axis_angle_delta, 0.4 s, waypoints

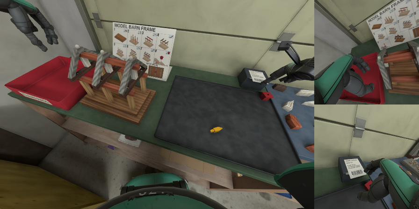R 499 -584 136, 40 -4 -91, 39 -90 21, 58, tips 15 10 125, 24 83 126, 6 83 125, -10 40 66, -21 39 59. L 538 319 301, 0 0 -100, -100 0 0, 37, tips 15 -21 125, 23 -73 126, 6 -72 125, -10 -40 67, -22 -39 59. Base. Camera 135 -7 447, 62 -6 -78, -9 -100 1

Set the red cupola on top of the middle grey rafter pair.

right position: -0.9 -4.7 -4.1; rotation: 0.22 0.55 -0.81 27.3; index: 0.0 0.0 0.0; middle: 0.0 0.0 0.0; ring: 0.0 0.0 0.0; little: -0.1 0.0 0.0
left position: 0.0 0.0 0.0; thumb: 0.0 0.0 0.0; index: 0.0 0.0 0.0; middle: 0.0 0.0 0.0; ring: 0.0 0.0 0.0; little: 0.0 0.0 0.0
base: 0.0 0.0 0.0
